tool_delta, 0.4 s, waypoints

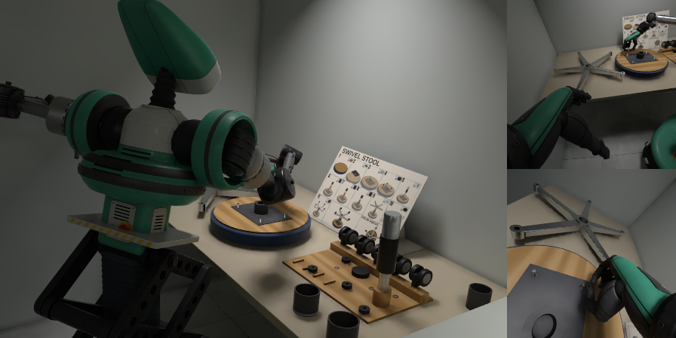R 80 670 1866, -14 99 -3, -33 -2 95, 3, tips 17 33 107, 18 57 108, 6 44 67, -10 41 60, -21 41 54. L -550 532 1846, 34 88 -35, -71 0 -70, 96, tips 15 12 123, 21 -106 124, 4 -106 125, -12 -107 122, -28 -104 102. Base. Camera 761, 2 29 96, 100 -5 0

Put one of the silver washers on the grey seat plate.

R494501501501498500497t500503498i501496498m500500500r500500499l500500500 L500500500 B500500500
